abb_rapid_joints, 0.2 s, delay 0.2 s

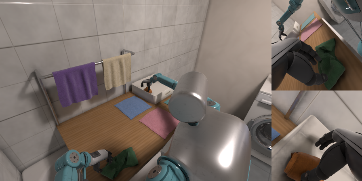R joints 91 44 -65 37 72 -44 -1, 751 -505 67, 19 -3 -98, 97 -14 19, 79, tips 16 0 124, 21 94 125, 4 94 125. L joints 56 79 -38 117 123 -73 -60, 403 274 98, 0 -14 -99, 1 99 -14, 37, tips 15 -21 125, 21 -73 126, 4 -72 125. Torso joints 184. Base. Camera 30 456 762, 57 -64 -51, -75 -66 -1
T_ROB_R: MoveAbsJ [91.0,43.5,-64.7,36.8,72.1,-44.1,-1.0], vmax, fine, tool0;
T_ROB_R: g_MoveTo 78.7;
T_ROB_R: Set_thumb [15.6,-0.1,124.2];
T_ROB_R: Set_index [21.4,93.5,125.4];
T_ROB_R: Set_middle [3.8,93.7,124.8];
T_ROB_L: MoveAbsJ [56.1,79.4,-37.8,117.3,122.9,-73.1,-59.8], vmax, fine, tool0;
T_ROB_L: g_MoveTo 36.8;
T_ROB_L: Set_thumb [14.6,-20.7,124.5];
T_ROB_L: Set_index [21.0,-72.7,125.8];
T_ROB_L: Set_middle [3.7,-72.3,125.3];
Set_torso [184.3];
Set_base [0.0,0.0,0.0];

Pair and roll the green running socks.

T_ROB_R: MoveAbsJ [99.3,44.2,-64.0,35.7,71.8,-57.7,-3.1], vmax, fine, tool0;
T_ROB_R: g_MoveTo 79.3;
T_ROB_R: Set_thumb [15.6,-0.3,124.1];
T_ROB_R: Set_index [21.0,94.4,124.9];
T_ROB_R: Set_middle [3.8,93.4,125.1];
T_ROB_L: g_MoveTo 36.6;
T_ROB_L: Set_thumb [14.7,-20.8,124.5];
T_ROB_L: Set_index [21.0,-72.6,125.8];
